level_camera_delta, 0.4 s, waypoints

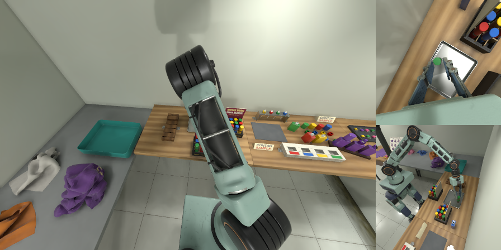R 117 589 622, 24 95 20, 63 0 -78, 31. Base. Camera 680, 0 76 65, 100 0 0

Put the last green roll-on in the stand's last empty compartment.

R500500500500500500484 B500500500
